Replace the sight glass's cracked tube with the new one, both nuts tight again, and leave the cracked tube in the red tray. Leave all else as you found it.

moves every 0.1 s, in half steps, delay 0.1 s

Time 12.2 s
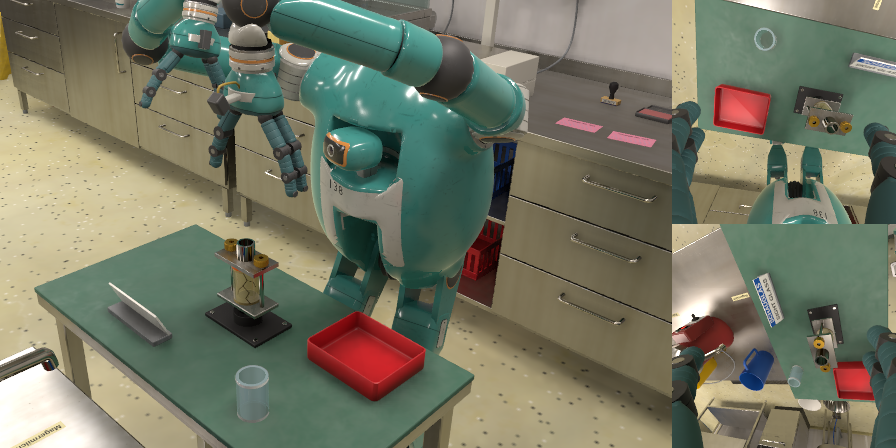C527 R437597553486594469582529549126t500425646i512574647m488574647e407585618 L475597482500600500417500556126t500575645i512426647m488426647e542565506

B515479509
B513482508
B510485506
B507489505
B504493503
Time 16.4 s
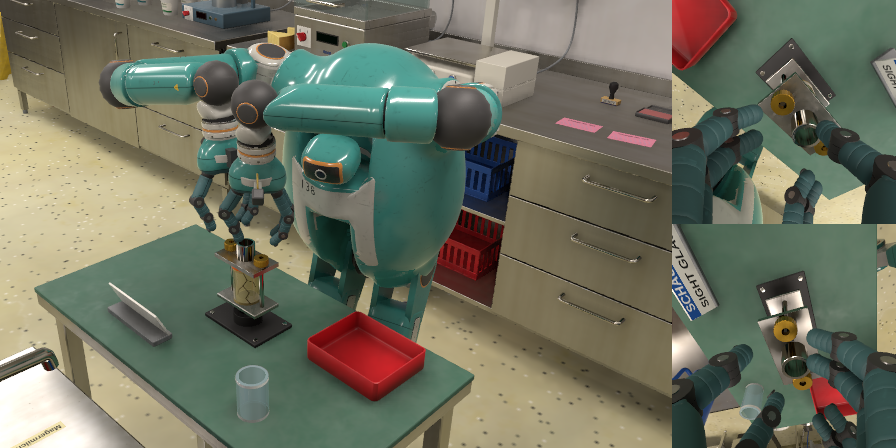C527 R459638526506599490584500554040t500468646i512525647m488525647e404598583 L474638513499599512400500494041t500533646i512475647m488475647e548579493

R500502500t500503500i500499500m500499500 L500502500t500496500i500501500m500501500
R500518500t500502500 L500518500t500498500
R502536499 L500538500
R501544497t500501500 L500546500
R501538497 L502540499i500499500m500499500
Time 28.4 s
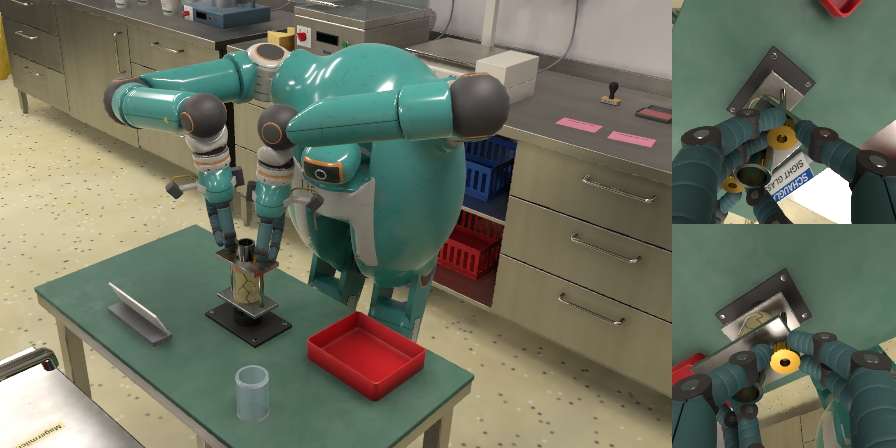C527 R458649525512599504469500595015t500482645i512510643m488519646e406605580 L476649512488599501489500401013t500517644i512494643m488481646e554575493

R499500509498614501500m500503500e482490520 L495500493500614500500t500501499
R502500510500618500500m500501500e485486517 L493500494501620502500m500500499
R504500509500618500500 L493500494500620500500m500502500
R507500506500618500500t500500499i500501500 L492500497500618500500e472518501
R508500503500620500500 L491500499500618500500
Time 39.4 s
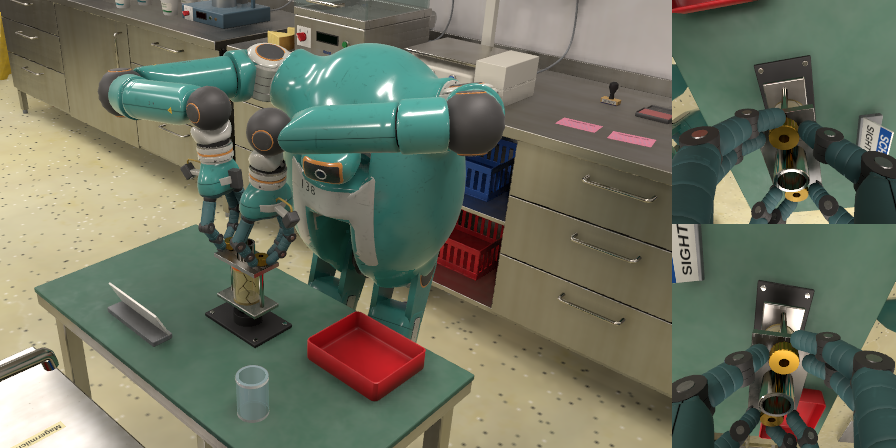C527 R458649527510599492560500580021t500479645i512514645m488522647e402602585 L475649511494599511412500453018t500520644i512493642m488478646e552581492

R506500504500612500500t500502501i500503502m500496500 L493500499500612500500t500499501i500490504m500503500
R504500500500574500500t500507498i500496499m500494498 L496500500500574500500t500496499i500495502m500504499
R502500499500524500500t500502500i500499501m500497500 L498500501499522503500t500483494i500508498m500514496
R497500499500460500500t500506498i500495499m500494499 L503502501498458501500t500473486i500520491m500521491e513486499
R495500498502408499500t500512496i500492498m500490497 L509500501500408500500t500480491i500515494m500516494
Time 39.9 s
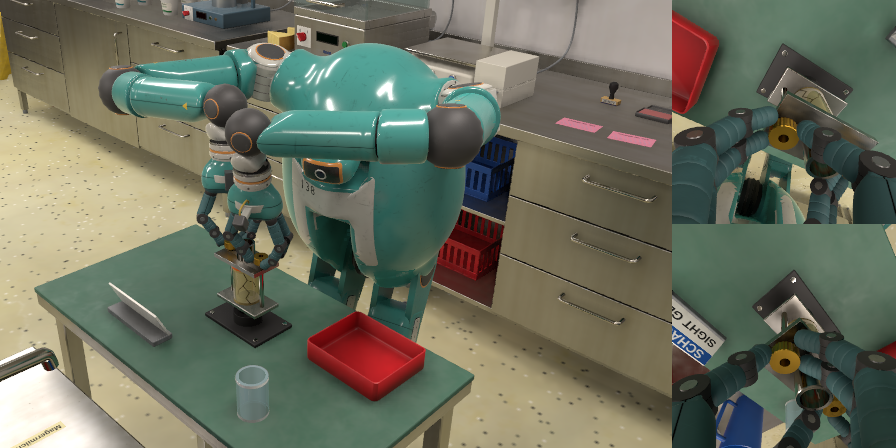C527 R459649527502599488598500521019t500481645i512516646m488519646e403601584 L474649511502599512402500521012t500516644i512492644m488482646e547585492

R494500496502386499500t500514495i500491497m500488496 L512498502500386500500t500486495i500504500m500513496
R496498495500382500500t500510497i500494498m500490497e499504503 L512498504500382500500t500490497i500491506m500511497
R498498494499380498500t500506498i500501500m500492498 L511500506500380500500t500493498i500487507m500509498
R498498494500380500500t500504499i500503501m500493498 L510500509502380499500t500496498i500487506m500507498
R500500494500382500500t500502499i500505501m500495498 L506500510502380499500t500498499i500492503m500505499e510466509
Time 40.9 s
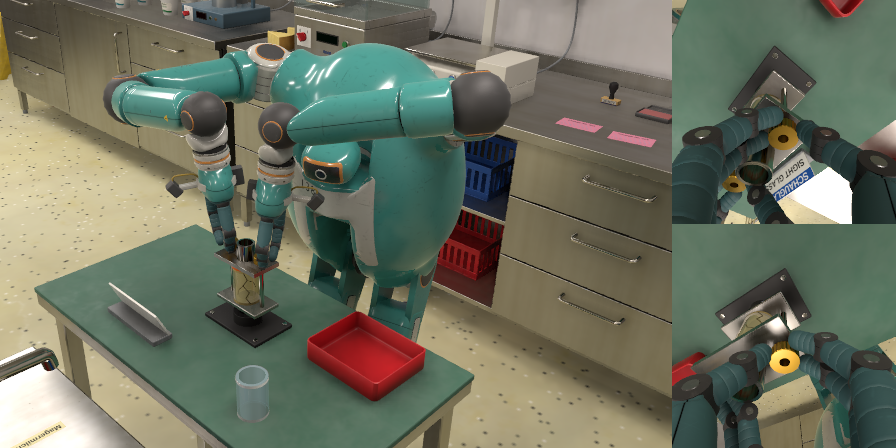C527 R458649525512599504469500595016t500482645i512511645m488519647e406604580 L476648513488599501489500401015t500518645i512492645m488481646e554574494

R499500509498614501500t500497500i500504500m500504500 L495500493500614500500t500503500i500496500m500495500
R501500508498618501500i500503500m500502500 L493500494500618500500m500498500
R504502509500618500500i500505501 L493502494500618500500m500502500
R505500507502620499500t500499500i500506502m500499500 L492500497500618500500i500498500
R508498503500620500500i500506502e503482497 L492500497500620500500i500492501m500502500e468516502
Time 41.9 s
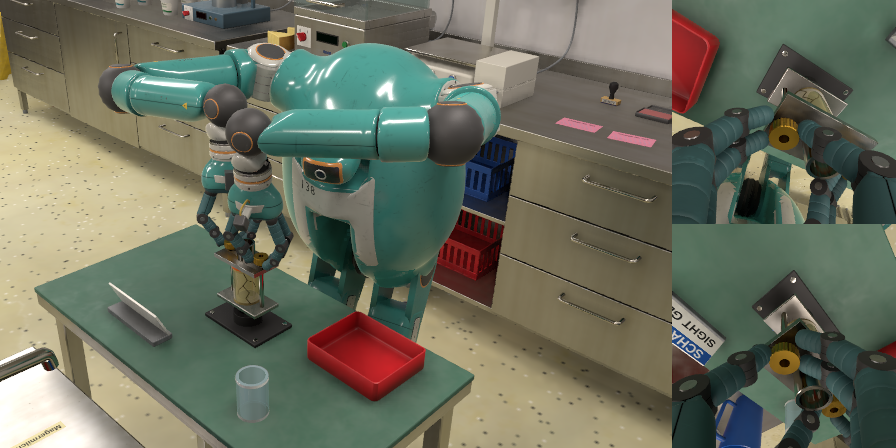C527 R459649527502599488598500518019t500481645i512517646m488519646e403600584 L474649511503599512403500524018t500519645i512485646m488481646e546585492

R494500496502386499500t500515494i500489497m500487496 L510498502500386500500t500486495i500508498m500513496
R496500495500382500500t500512495i500494498m500488496 L510498504500380500500t500493498i500496503m500508498e533472501
R498498494499380498500t500508497i500500501m500490497 L511498506500380500500t500495498i500490505m500506498e528468504
R498498494499380498500t500505499i500504502m500493498 L510500509500380500500t500497499i500489504m500505498e519468505
R500500494500380500500t500503499i500505502m500494498 L506500510500380500500t500498499m500504499e509470507
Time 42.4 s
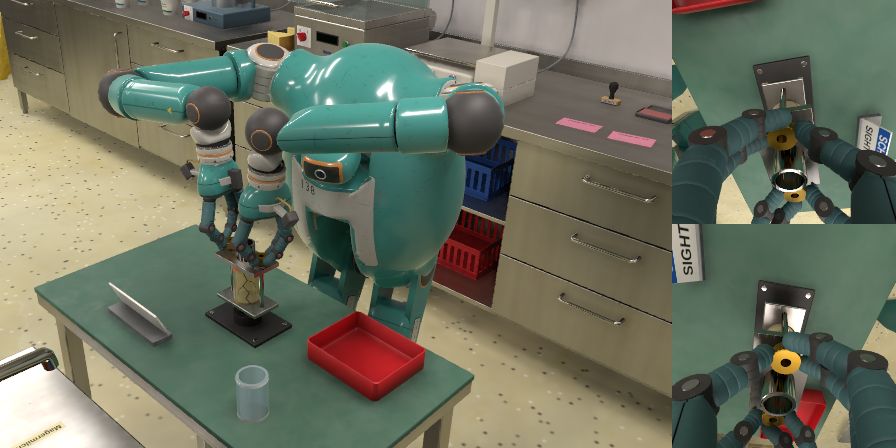C527 R458649526511599495541500591012t500484644i512507643m488518646e403602584 L475648511492599509424500435011t500516644i512496643m488481646e553579492

R501498493500388500500t500502499m500496499 L504498509500388500500t500499500i500498501m500502500e502470510
R500500496500428500500t500501500i500499500m500499500 L500500506500428500500t500499500i500503499m500501500e499480507
R500500500500470500500t500500499i500497499m500501500 L500500504500470500500t500499500m500499500
R500500500498492501500t500499500i500499499m500502500 Lt500501499i500501499m500497500
Rt500498499i500502499m500504500 L500500500500498500500t500502499i500499499m500496500
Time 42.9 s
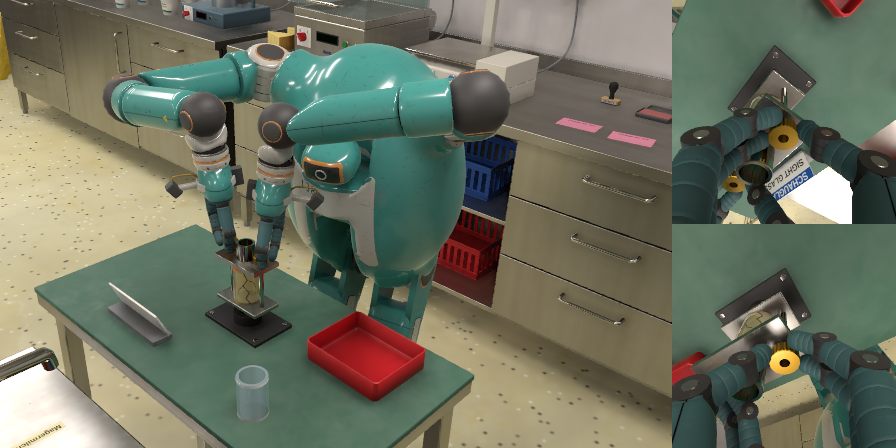C527 R458649525512599504467500594016t500482645i512510645m488519647e405604580 L476648513488599501491500400016t500519645i512491645m488481646e554574494

R501500502500500500500 Li500498500m500497500
Rt500498500m500502500 Lt500501500m500501500
R500500500500508500500m500500499 L500500500500508500500t500501500i500499500
R499500503500548500500m500499500 L500500496500548500500i500494501m500501500
R499500507500592500500i500505501 L499500492500592500500t500501501i500491501
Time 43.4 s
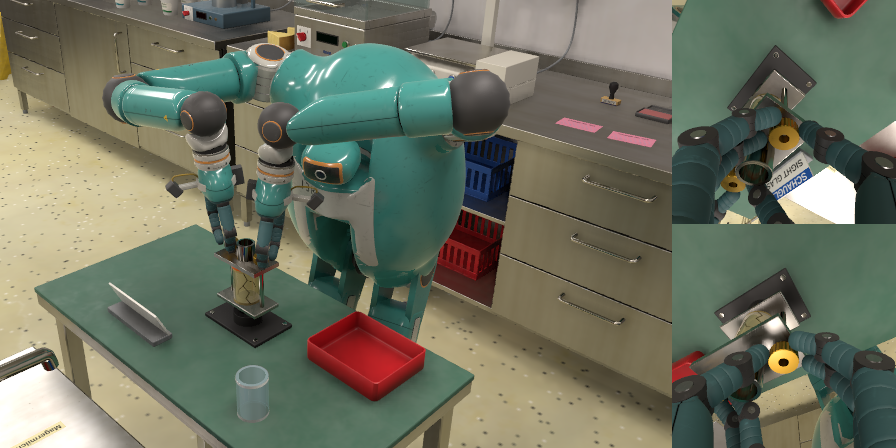C527 R458649525512599503472500596021t500479644i512512644m488522646e405604581 L476648513488599502486500401020t500521644i512489644m488479646e554575493

R501500508500614500500i500507502e483488522 L497500493500614500500
R503500507500618500500t500499501i500507502 L494500496500618500500t500501501i500494501
R503498507501618502500i500505502 L493500494500620500500i500496501m500499500
R505500507500620500500t500499501i500504501 L492502497500620500500
R506500504500620500500t500499500 L492500497500618500500e468518502
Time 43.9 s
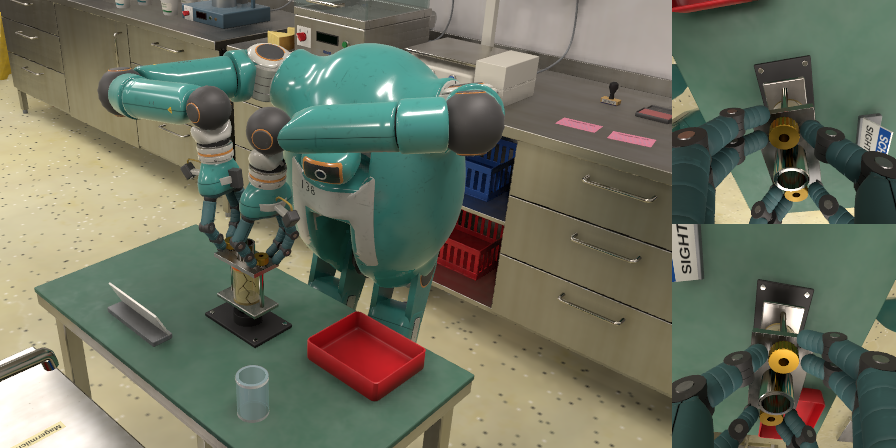C527 R458649527510599493560500580025t500478645i512519646m488521647e402602585 L475648511494599511412500452026t500522645i512480646m488479646e552582492

R506500504500612500500t500503500i500498501m500496500 L491500499500610500500t500496500i500503500m500503500
R505500502500572500500t500508497i500494499m500493498 L496500500500572500500t500496499i500502500m500502500
R503500501500522500500t500503500i500498500m500497500 L500500500500524500500t500486495i500511497m500510497
R497500499500460500500t500508497i500494498m500493498 L503498501500460500500t500497499i500502500m500502500
R495500498500410500500t500515494i500490496m500488495 L506500500500410500500t500488495i500508497m500508497
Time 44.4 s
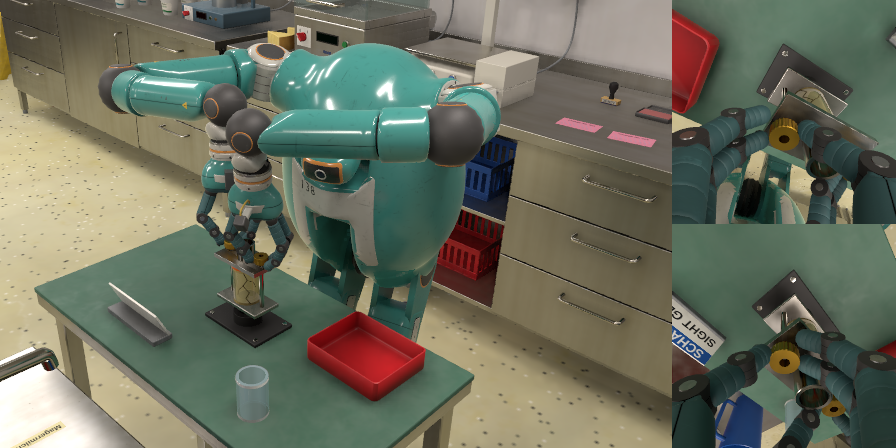C527 R459648527503599488598500522020t500481645i512517646m488518647e402600584 L474649511503599512402500521017t500518644i512485645m488482646e546585492

R494500496502386499500t500516494i500489496m500486495 L509498501500386500500t500481492i500511496m500514495e534476499
R495500493502382499500t500513495 L510498502500382500500t500482492i500510496e531470502
R498498494500380500500t500510496i500498500m500489496 L510498504500380500500t500483493i500507498m500515495
R498500494500380500500t500506498i500503502m500491497 L510498509500380500500t500487495i500500501m500512496
R500500494500380500500t500504499i500505502m500493498 L506498510500382500500t500490497i500496502m500510497
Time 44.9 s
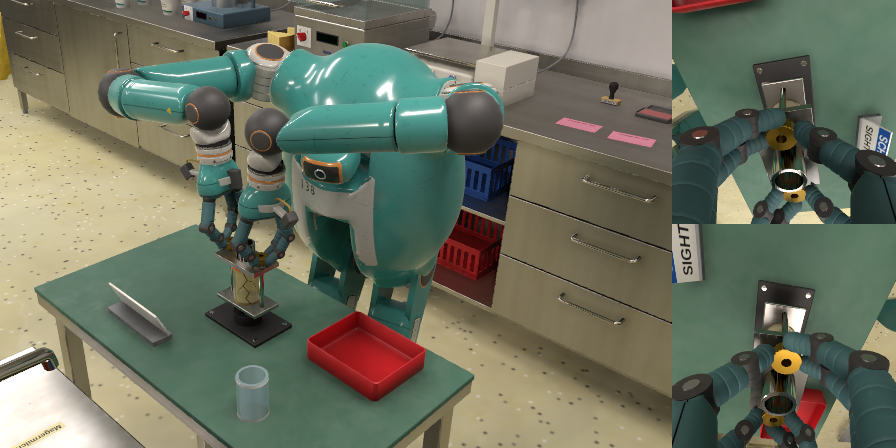C527 R458648526511599495542500591011t500484644i512507643m488518646e403602584 L475649511492599509425500434011t500515644i512494642m488482646e553580492

R502500495500388500500t500502500m500495499e515500479 L505498511500390500500t500494498m500506499
R501500497500428500500t500501500i500499500m500498500 L504498509500428500500t500497499i500499500m500502500
R500500500500478500500t500500499i500497499m500501500 L502500506500478500500t500500499i500502499m500499500
R500500504500540500500t500499499i500499499m500502500 L500500500500540500500t500501499i500500499m500498500
R499500509498590501500t500498499i500502499m500504499 L498500496500590500500t500502499i500498499m500497499e498518494
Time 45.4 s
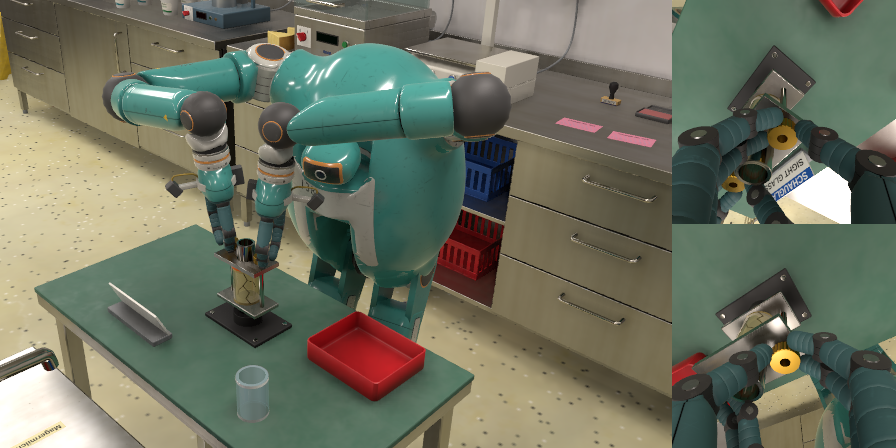C527 R458648525512599504469500595015t500482645i512510644m488519647e405603580 L476648512487599501489500401014t500518645i512491643m488481646e554575493

R499500509498614501500m500503500 L495500493500614500500
R501500508500618500500m500501500 L493500494500620500500m500499500
R503500507500618500500e492488512 L493500494500620500500m500501500
R505500507500618500500e496484506 L492500497500618500500
R509498505500618500500i500503501e502484499 L493500499500618500500
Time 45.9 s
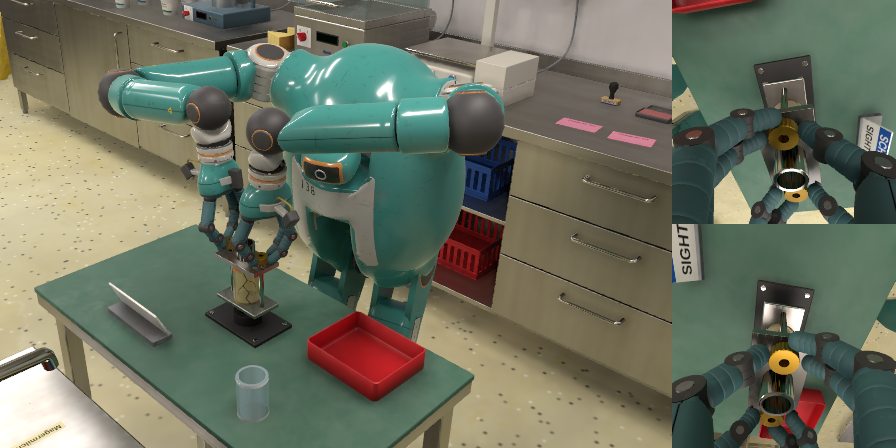C527 R458649527510599492560500580020t500480644i512512643m488522647e402602585 L475648511494599511412500452019t500520644i512490642m488479646e552581492

R508500503500612500500t500501501i500506503m500496500 L492502501500612500500t500499501i500493504m500502501
R505500502500574500500t500501500i500504502m500497499 L496500500500574500500t500499500i500495503m500501500
R501500502500524500500t500512496i500494499m500489497 L499500498500522500500t500488496i500504500m500509497
R497500499500460500500t500524489i500482493m500481492 L504498498498458501500t500477490i500516494m500518493
R495498498502408499500t500524489i500482493m500480492 L507500501498410501500t500476489i500517493m500518493
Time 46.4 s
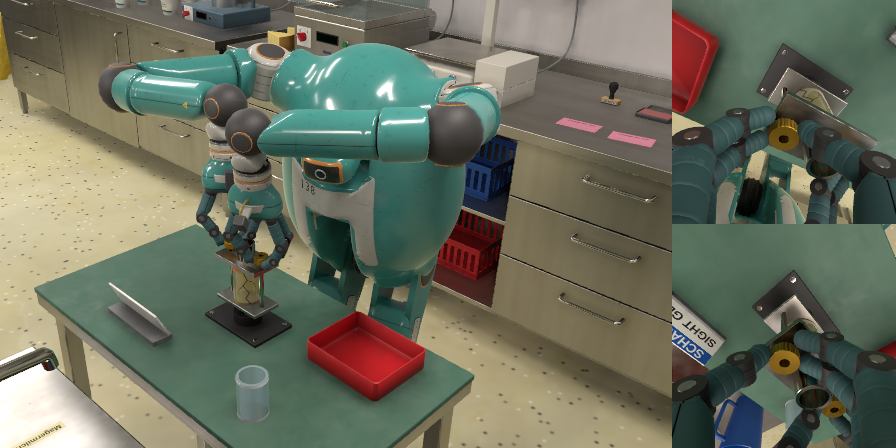C527 R459649527502599488598500518018t500482644i512515645m488518646e403599584 L474648511503599512403500524018t500518644i512486645m488481646e546585492

R496498495502386499500t500519491i500489496m500481493 L512498502500386500500t500482492i500510496m500517494e532476498
R498498494499380498500t500515494i500501502m500484495 L512498504500380500500t500486494i500501501m500514496e530470500
R498498496499380498500t500509496i500510505m500488496 L511498506500380500500t500491496i500492504m500511497e526470504
R500498496500380500500t500505498i500513505m500491497 L510498509500380500500t500494498i500488505m500508498e520470507
R502498495500380500500t500503499i500511504m500493498 L507500512500380500500t500497499i500488504m500506498e512468508
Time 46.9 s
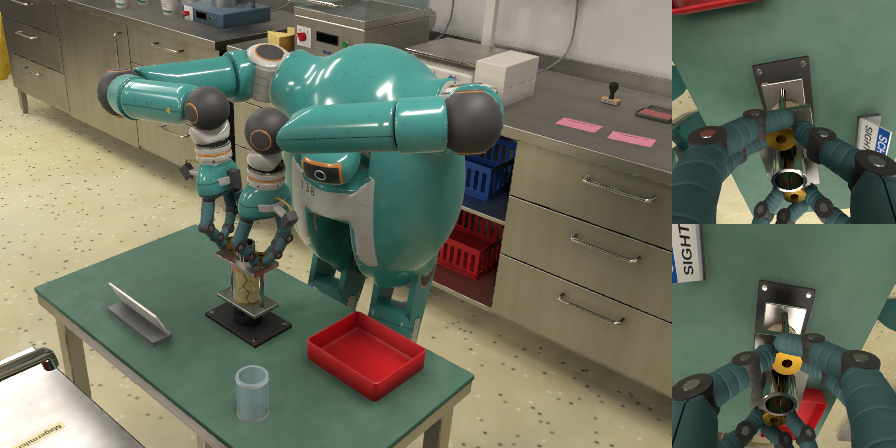C527 R458648526512599495542500591008t500485644i512502642m488519646e402602584 L475648511492599509424500435009t500515644i512498641m488481646e553579492

R502500495500388500500t500502500i500504502m500495499 L505500511500386500500t500498499i500494502m500504499e504470509
R501500497500426500500t500502500i500496499m500499500 L503500507500426500500t500498499i500504499m500501500e500480506
R500498500500474500500t500501499i500494497m500501500 L502500504501476502500t500499499i500507497m500499500
R500500504500538500500t500500499i500497498m500503500 L499502498502540499500t500500499i500505497m500497500
R501500508501590502500t500498499i500501499m500504500 L498498496500590500500t500502500i500500499m500496500
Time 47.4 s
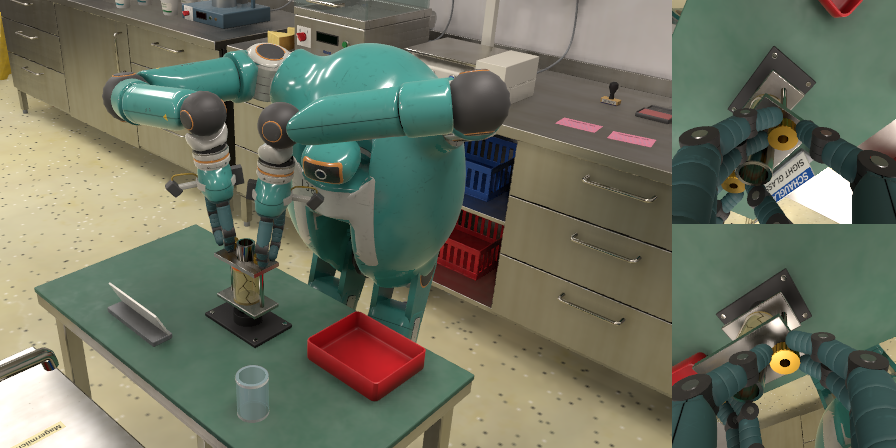C527 R458648525512599504469500595014t500483645i512508644m488519647e405603580 L476648512488599501489500401014t500518644i512492644m488481646e554574494

R500500511500614500500 L496500495500614500500t500502500m500496500
R502500510500620500500m500501500e486486519 L493500494500618500500m500499500
R503500507500620500500i500502500m500499500 L493500494500618500500m500502500
R505500507500618500500i500501500 L492500497501620502500
R506500504500618500500 L492500497500620500500e468518502
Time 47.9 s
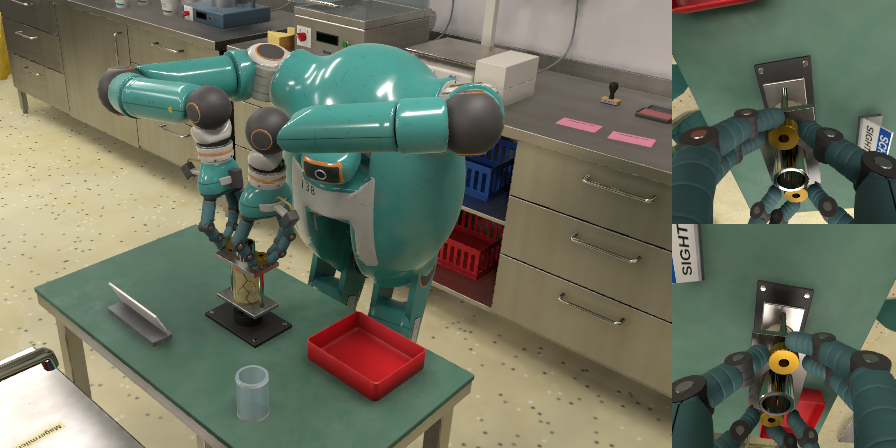C527 R458648527509599492569500573019t500480644i512510643m488522647e402601585 L475648511495599511408500462018t500520644i512492643m488478646e550583492

R508500503500612500500t500497502i500508504m500496500 L491500499500612500500t500503501i500490504m500503500
R505500502500574500500t500505499i500502502m500494498 L494498500500572500500t500496499i500497502m500504499
R503500501500522500500t500517494i500492498m500486495 L500500500500522500500t500484494i500505498m500512496
R497498499500460500500t500501501i500504501m500501500 L504500500498460501500t500473488i500519492m500520492
R495498498500410500500t500503499i500499500m500495499 L508500499498410501500t500476488i500518492
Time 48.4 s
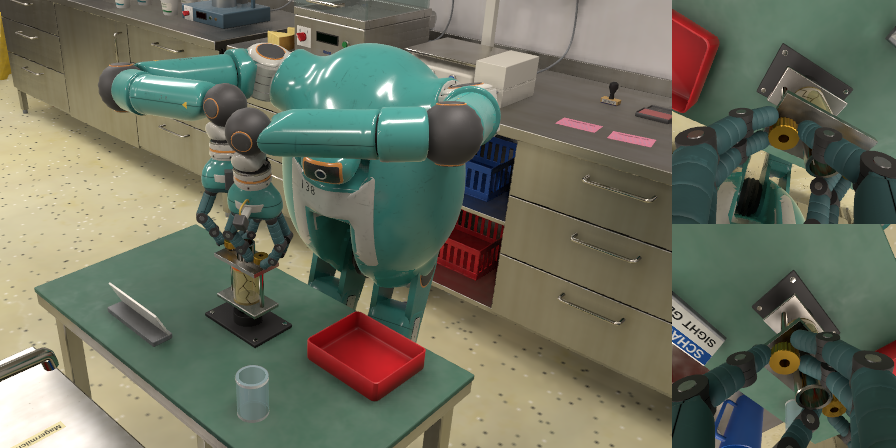C527 R459649527503599488598500522013t500483644i512509644m488518646e402600584 L474648511503599512402500521013t500517644i512491644m488482646e546585492

R494498496500386500500t500509497i500496499m500489497 L512498502500384500500t500480491i500510497e534476499
R495500493502382499500t500510496 L512498504500380500500t500485494i500497503m500515495e533468501
R497500493500380500500t500509497m500491497 L511500506500380500500t500491497i500486507m500510497
R498500494500380500500t500505498i500500501m500492498 L510500509500380500500t500494498i500484507m500508498
R500498494500380500500t500503499i500503501m500494498 L507500512502378499500t500497499i500483507m500506498
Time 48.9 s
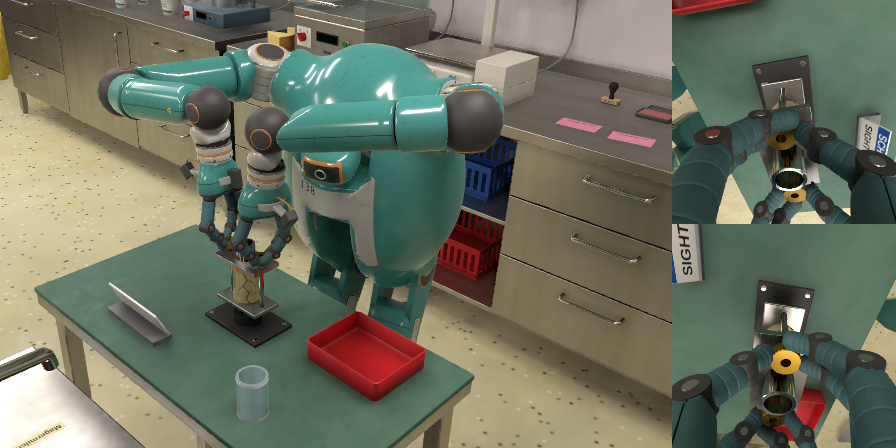C527 R458648526511599495541500591012t500484644i512507644m488518646e402602584 L475648511492599509424500435007t500515644i512502640m488481646e552579492

R501500493500388500500t500502499m500496499e518500480 L505500511502386499500t500498499i500493503m500504499
R500500496500428500500t500501500i500500499m500499500 L503500507500426500500t500498499i500505498m500501500
R500500500500478500500t500500499m500501500 L502500504500476500500t500499500i500509496m500499500
R500500504500540500500t500499500i500500499m500502500 L499502498500540500500t500500499i500506497m500497500
R499500507498590501500t500498500i500503500m500504500 L498500494500590500500t500502499i500501498m500496500
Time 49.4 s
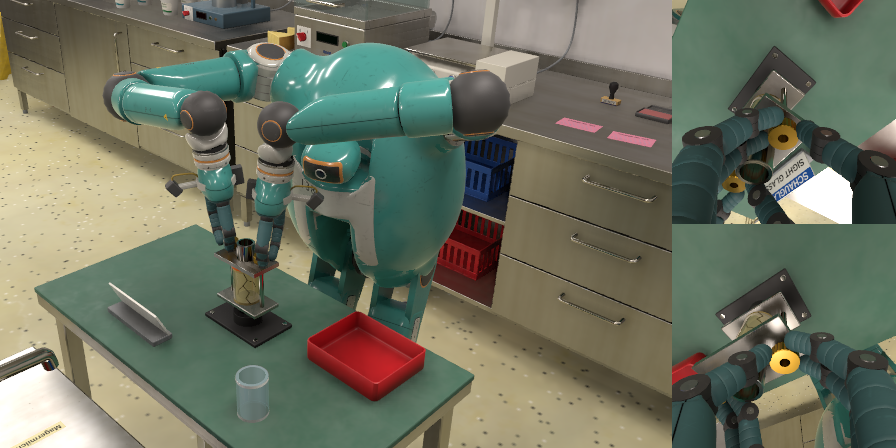C527 R458648525512599504469500595015t500482645i512508644m488519647e406603580 L476648513488599501489500401014t500518645i512493644m488481646e554574494

R501500508498614501500t500498500 L495500493501614502500i500499499m500496500
R502500510500618500500m500501500e485488517 L493500494501618502500t500502500m500499500e489524494
R504500509500618500500i500502501e490484513 L493500494500618500500m500502500
R505500507500618500500i500504501e496484506 L492498497500618500500
R506498504500620500500 L493500499500620500500t500499500
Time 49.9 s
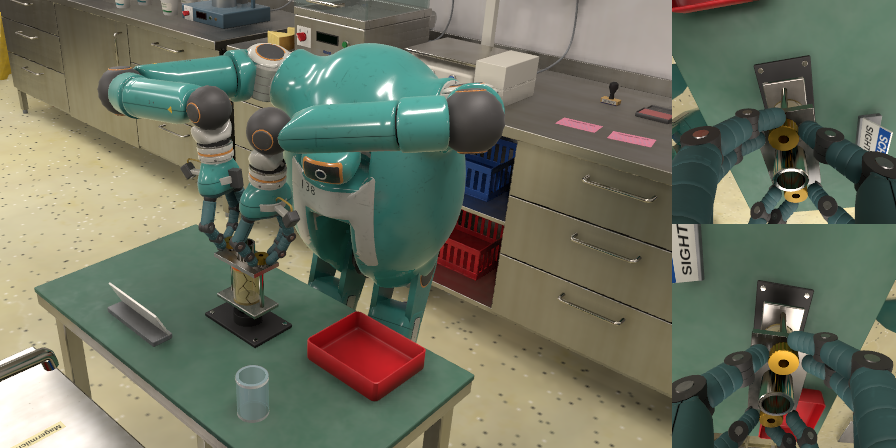C527 R458648527510599493560500580020t500479645i512511644m488522647e402601585 L475648511494599511412500452018t500520644i512493643m488478646e552581492

R507500501500612500500t500502501i500506502m500496500 L493502499500612500500t500499502i500490504m500503501
R504500500500572500500t500502500i500501501m500497499 L494500500500572500500t500497500i500494502m500504499
R501500502500522500500t500512496i500492498m500489497 L498500501500522500500t500484494i500508497m500514495
R498500501500460500500t500503499i500498500m500497499 L504500500500460500500t500479490i500517493m500517493
R495500498500410500500t500509497i500495498m500492498 L509500501498410501500t500487495i500511497m500511496
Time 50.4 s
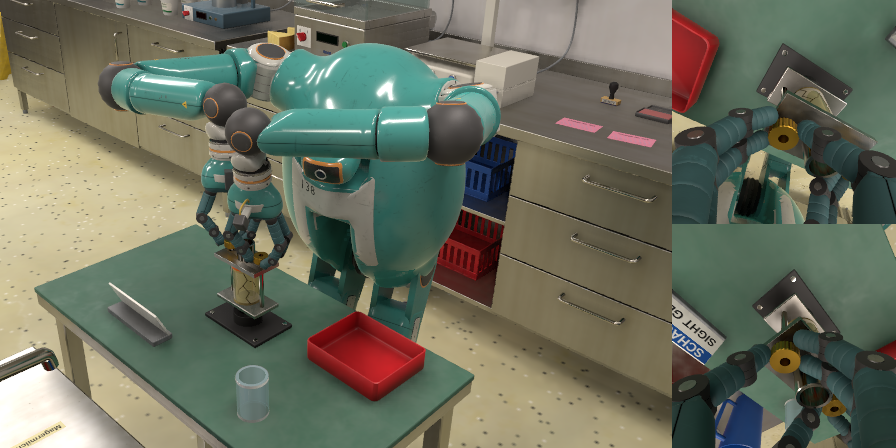C527 R459648527502599488598500518017t500482644i512514645m488518646e403599584 L474648511503599512403500524016t500518644i512489645m488482646e546585492

R494498496502386499500t500514494i500493497m500487495 L510498502498386501500t500489496i500503500m500510497
R496498495502382499500t500512495i500494497m500489496 L510498504500380500500t500492497i500495503m500509497e530472500
R498500494500380500500t500510497i500497500m500489497 L509498507500380500500t500494498i500493503m500507498e526468504
R498498494499380498500t500508498i500502502m500491498 L508498508500380500500t500497499i500492504m500505499e520468507
R500498494499382498500t500506498i500503502m500492498 L506498508500380500500t500499499i500493503m500504499e512468508
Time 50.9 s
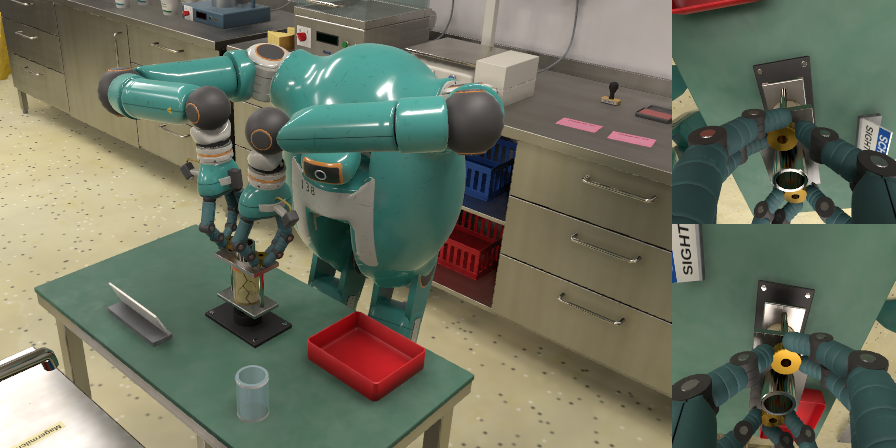C527 R458648526511599496531500595012t500484644i512507643m488518646e403602583 L475648511491599508432500427012t500517644i512495643m488481646e553578493

R500500494500388500500t500504499m500495499 L504500509500388500500t500499499i500497501m500503499e504470509
R501500497500426500500t500502499i500500499m500498499 L502500506500426500500t500499500i500502499m500501500e500480506
R500500500500468500500t500500499m500501500 L500498504501470502500t500499500i500504498m500499500
Rt500499499i500501499m500502499 Lt500501500i500501498m500497500
Rt500498500i500503500m500504500 L500498500500498500500t500502500i500499499m500496500
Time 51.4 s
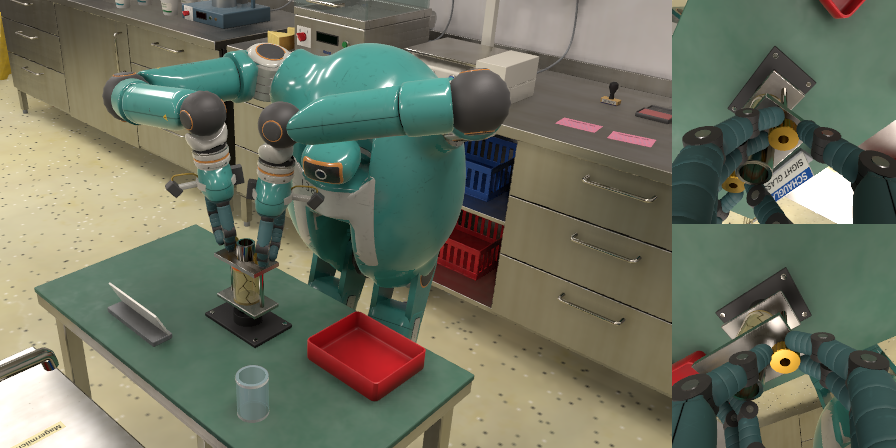C527 R458648525512599504466500594014t500482645i512509644m488519647e405603580 L476648513488599501491500400015t500519645i512493645m488481646e554573494

Rt500498500 L500500500t500502500i500498500
Rm500501500 Li500498500m500501500
R500500500500508500500t500499500 L500500500500510500500t500499500m500501500
R499500503500548500500m500499500 L498500496500550500500
R500500506499592503500i500504501 L497500493500592500500t500499500i500494501
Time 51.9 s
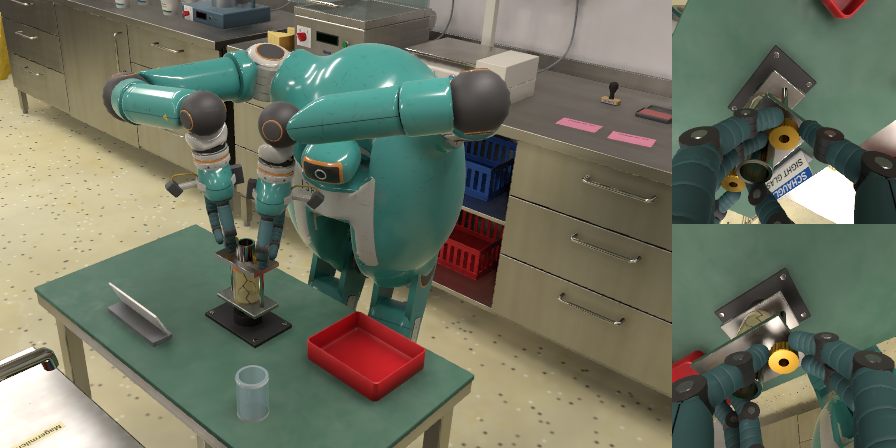C527 R458648525512599504468500595020t500480645i512512644m488522646e405603580 L476648513488599501490500401019t500521645i512491644m488479646e554574494

R501500508499614503500t500499500i500507501e483488522 L497500493500612500500i500494501
R501500508500618500500i500507502e486484519 L495500493500618500500t500501500
R503498507499620498500t500499501i500506502m500501500 L493500494500618500500
R505500507500620500500t500499501 L492502497500618500500
R506500504500618500500i500503501 L493500499500620500500i500496501
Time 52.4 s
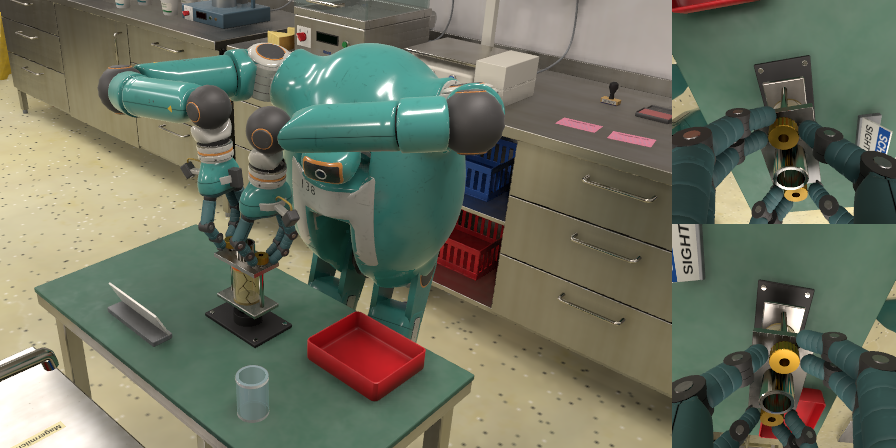C527 R458648527510599492560500580024t500479645i512519646m488521646e402601585 L475648511494599511412500452021t500521645i512485645m488479646e552581492

R508500503500610500500t500503500i500498500m500496500 L493500499500612500500t500498501i500497502m500503500e469512504
R505500502500574500500t500508498i500495499m500494499 L496500500500572500500t500494498i500502500m500505499
R503500501500524500500t500503500i500497500m500498500 L498500501500522500500t500482493i500513496m500514495
R497500499502460499500t500508497i500495498m500495498 L503500501500460500500t500472486i500522491m500521491
R495500498502408499500t500514494i500491496m500489496 L507500501500410500500t500479490i500514494m500517493
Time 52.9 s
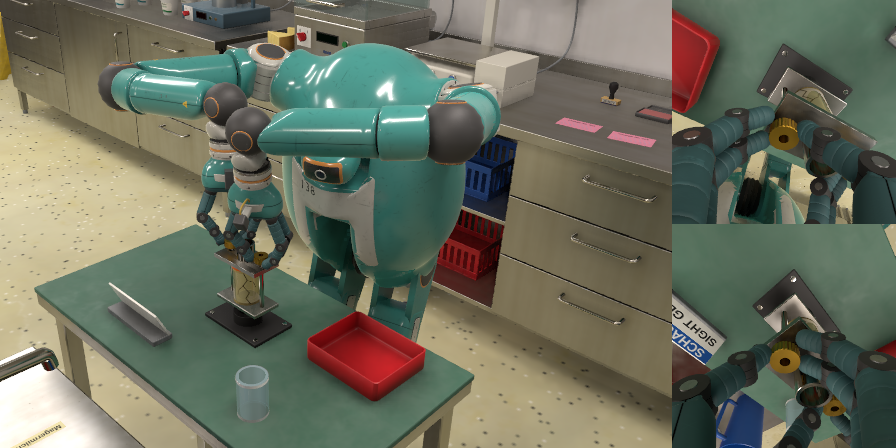C527 R459648527502599488598500518019t500481645i512517646m488519646e403599584 L474648511503599512403500524016t500518644i512487645m488482646e546584492

R494500496500386500500t500516493i500490496m500487495 L512498502500386500500t500486494i500503500m500514496
R496498495499382498500t500513495m500487496e499506503 L512498504500380500500t500492497i500491505m500510497
R498498494500380500500t500511496i500497500 L511500506500380500500t500495499i500487506m500508498
R498498494500380500500t500510497i500500501m500490497 L508500510500380500500t500498500m500507498e518466508
R500500494500380500500t500507497i500502501m500491497 L506500510500380500500t500499500i500494502m500505499e510464509
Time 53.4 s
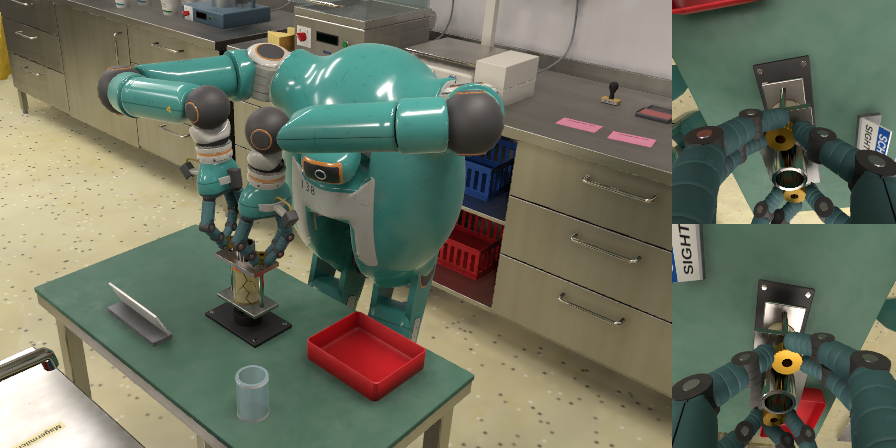C527 R458648526511599495541500591011t500485644i512508642m488519646e402601584 L475648511492599509424500435012t500515644i512493644m488481646e553580492

R500500496500388500500t500505498i500502501m500494498 L504500509500388500500t500499500i500499500m500503499e502466510
R501500497500428500500t500502499i500501500m500498499 L502500506500426500500t500499500i500502500m500501500
R500500500500470500500t500500499m500501500 L500498504500468500500t500499499i500502499m500499500
Rt500499500i500501500m500502500 L499500503t500501499i500500499m500497500
Rt500498500i500503500m500503500 L500500500500502500500t500502500i500497500m500496500
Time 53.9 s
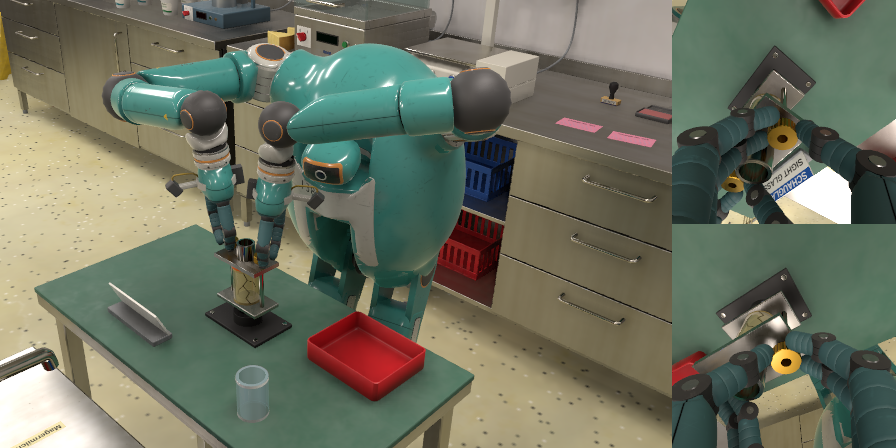C527 R458648525512599504467500594014t500483644i512509643m488520646e405603580 L476648513488599501492500400016t500518645i512489645m488481646e554573494

R500500500500504500500 L500500500500504500500t500502500i500497500
R501500502500510500500m500501500 L500500500500510500500m500500499
R499500503500538500500m500499500 L499500498500542500500m500501500
R498500505500570500500m500499500 L498500494500574500500
R499500507500588500500e486490519 L497500493500592500500
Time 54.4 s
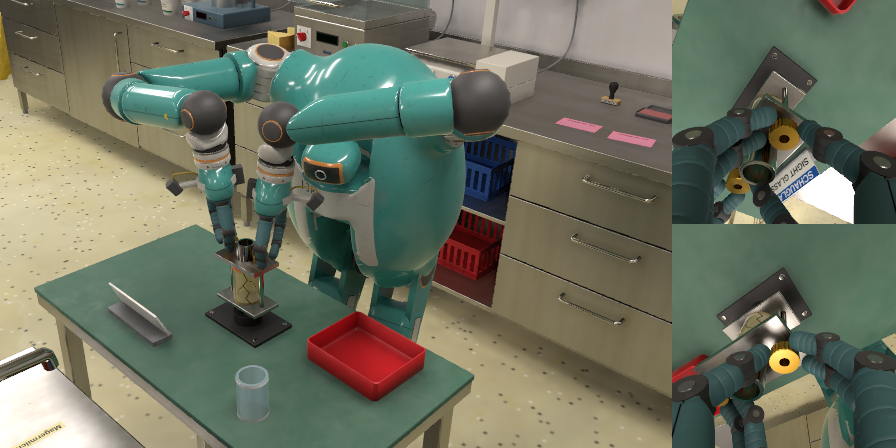C527 R458648525512599503478500598019t500481645i512512643m488522646e405603581 L476648513488599503478500402021t500520645i512486645m488478646e554574493

R500498506500590500500 L496500495500596500500i500495501
R505498502500588500500 L493500499500594500500t500501500
R507500501500588500500 L491500499500594500500i500494501
R507500497500588500500 L490500502500594500500
R505498496500580500500t500498501i500504503m500497500 L492500506500586500500t500497501i500502501m500504500
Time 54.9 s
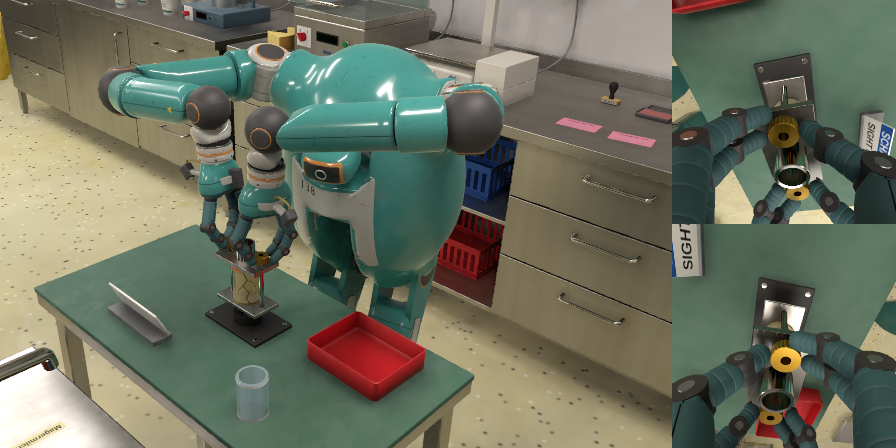C527 R459648526510599493555500583019t500481644i512512643m488521646e402601584 L475648512494599511412500452024t500521645i512482646m488478646e551581492

R504500498500552500500i500506503m500496500 L496500506500556500500m500505500
R501500497500522500500i500505502m500496500 L498500501501524502500t500497500
R501500497500506500500t500511496i500494498m500493497 Lt500493497i500505498m500505498
Rt500524489i500483493m500484493 L502500499500502500500t500487495i500509497m500509497
R500496500t500531483i500475489m500477489 L500496500500498500500t500489496i500508497m500507497
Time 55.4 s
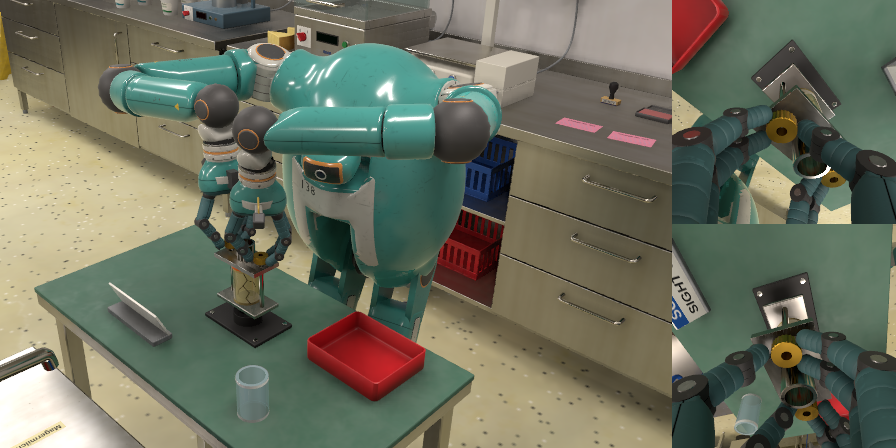C527 R459648525507599490584500555017t500483644i512516646m488517645e403600584 L474648513499599513400500494017t500517645i512483646m488483646e548584492

R500492500500492500500t500527485i500477490m500479491 L500492500500490500500t500488496i500510497m500509498
R502492499500464500500i500477490m500478491 L502494499500464500500e508482503
R501492497500434500500t500525487i500479491m500480492 L503496501500436500500
R501492497500410500500t500524488i500480492m500481492 L503498501500412500500t500490496m500508497
R501498497500398500500t500522489i500482492m500482492e506502493 L504500498499398498500t500491496i500508497m500507497
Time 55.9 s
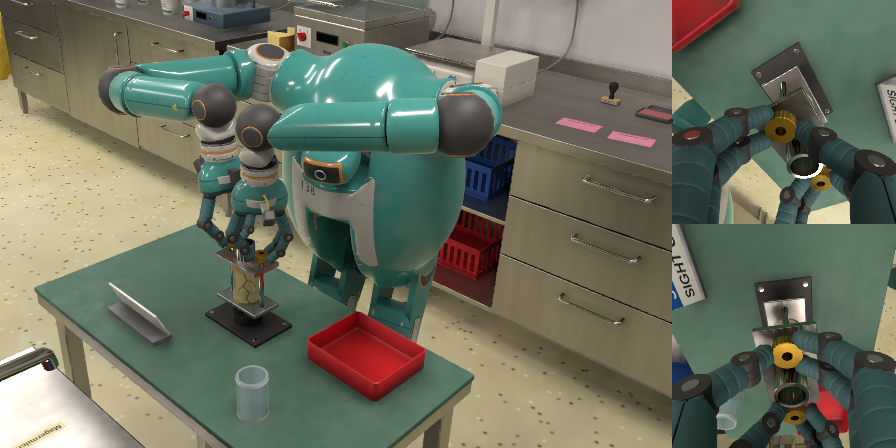C527 R459647525509599492568500574013t500485643i512515645m488516646e403600583 L474647513496599512405500469016t500516645i512483646m488484646e549581492

R501500497500404500500t500521491i500483493 L502500499499404498500t500492497i500507497
R501500497500420500500t500519491m500483493 L502498499500418500500t500492497m500506498
R500496500500452500500i500484493m500484493 L502494499500452500500
R500488500500482500500t500518492i500485494m500485494 L500486500500482500500t500491497i500508498
R498480501500496500500t500517492i500486494m500486494 L500480500t500490496i500509497m500507497
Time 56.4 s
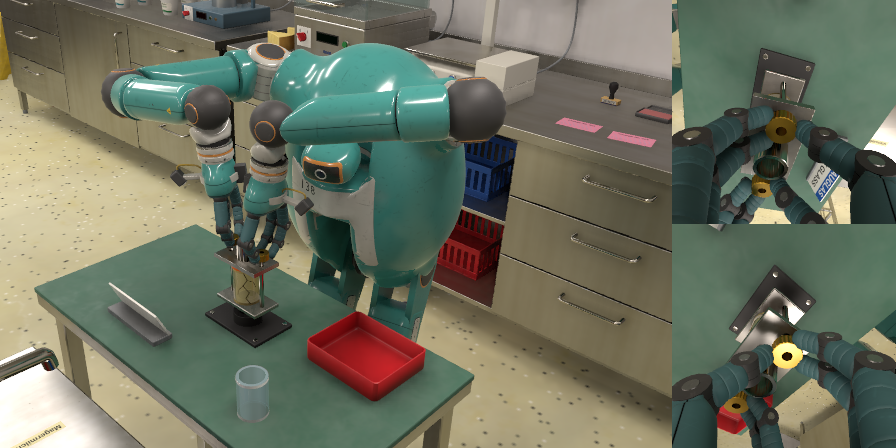C527 R460646525512599500500500600014t500484644i512515645m488516646e405601581 L474646512489599506451500413016t500517645i512484646m488484646e553576493

R500478500t500517493i500486495m500486495 L500478500
R500484500t500516493m500487495 L500484500i500508497
Ri500487495 Lt500491497m500506498
Rt500515493
Rt500515494m500488495 Lt500490496i500509497m500508498
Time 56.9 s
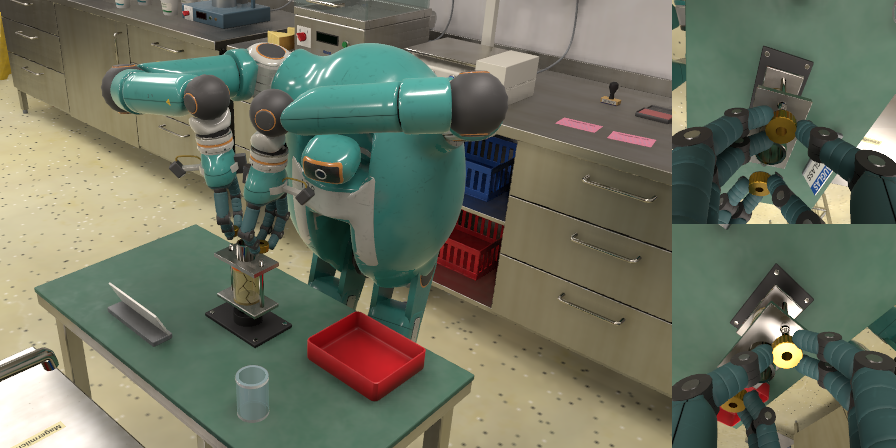C527 R460642525512599500498500600014t500484644i512515646m488516646e405599581 L474642512489599506452500412016t500517645i512484646m488484646e553574494

R500498500t500514494i500488495 L500498500
R499486503500502500500 L504486500500502500500
R497478508500506500500m500489496 L510480498
R488494522500514500500 L526498495500506500500t500491497i500508498m500506498
R481520538500522500500 L543526493500512500500
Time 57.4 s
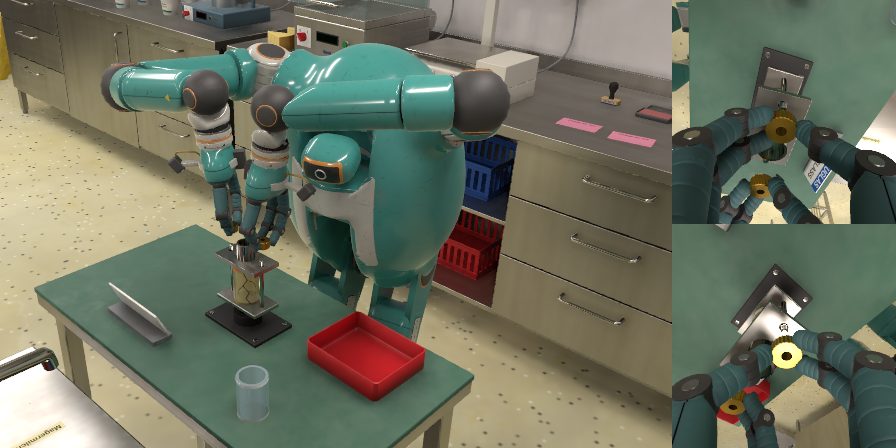C527 R459640526512599500500500600014t500484644i512515646m488516646e405598581 L475640512489599506451500413016t500517645i512484646m488484646e554573494

R477542544500532500500i500489496 L552552489500516500500t500492497i500507497
R479552543500538500500 L554566490500520500500t500493497i500506497m500505498
R482560540502542499500e473522544 L553578491500522500500t500494498i500505498m500504499e540532487
R484560535502542499500 L546582491500522500500
R485562530500542500500 L532588493500516500500t500491497i500507498m500506498
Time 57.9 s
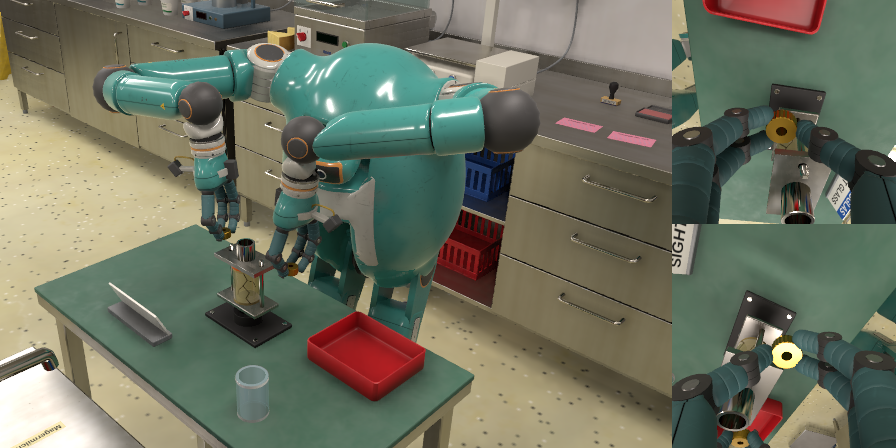C527 R454651536512599496530500595014t500484644i512515646m488516646e397603593 L488654510490599508439500421016t500517645i512484646m488484646e565580491

R486564528500542500500t500513495m500490496 L518594497500510500500
R489570524500542500500 L506586500i500508498m500507498
R491574521500538500500 L502570499t500492497
R495574513500526500500 L500552500i500507498m500506498
R498568505500514500500 L500538500t500494498i500506498m500505498
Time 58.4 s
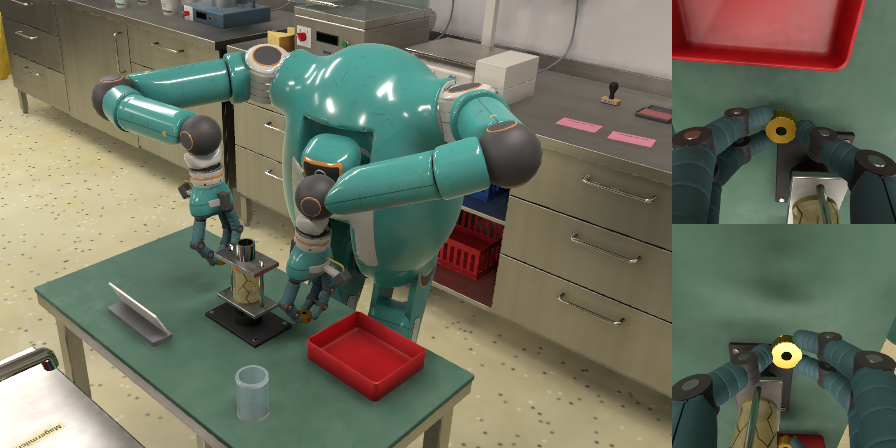C527 R450669543510599492563500578015t500484644i512515646m488516646e393612601 L493676509491599509432500427016t500517645i512484647m488484646e566592488

R501554502500506500500 L500526500t500495498i500505498m500504498
R500540500 L500518500t500496499i500504499m500503499e494504500
R500526500 Lt500498500i500501500m500501500
R500518500t500510496i500492497m500493497 L500502500t500501500i500499500m500499500
R500510500500502500500t500503499i500497499m500498499 Lt500501500i500498500m500498500
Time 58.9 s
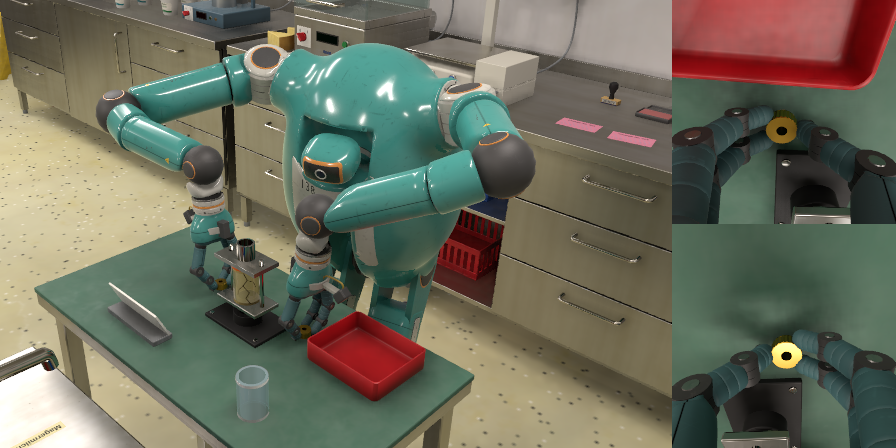C527 R450682544509599492568500573015t500484644i512515646m488516646e394619603 L493683509491599508432500426017t500518646i512483647m488484646e565595488

Rt500499500i500501500m500501500 Lt500503499i500497500m500497500
R500502500500500500500t500498500i500502500m500502500 L500500500t500504500i500495500m500496500
R500502500500498500500t500497500i500503500m500503500 L500498500t500506500i500494500m500494500
Rt500496500i500504500m500504500 L500486500
R500498500t500496500i500505500m500504500 L499468498
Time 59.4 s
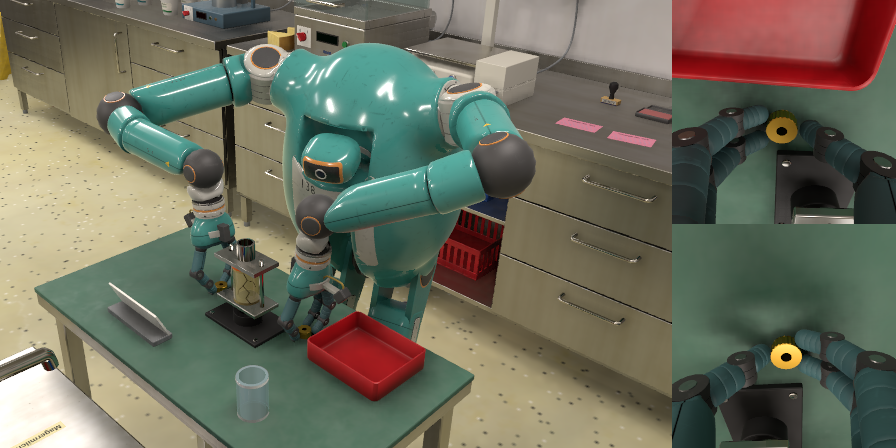C527 R450684544509599492568500573020t500481645i512517646m488519646e394620603 L493683509491599508432500426027t500522645i512478647m488479646e565595488

R500484500t500492501i500510501m500508501 L503442492499500498500
R500468500 L506422484496500495500
R501446497501500502500 L510412478495500493500
R504426494t500497500 L513408473494500492500
R509412485503500503500 L515408468492500490500e514446514
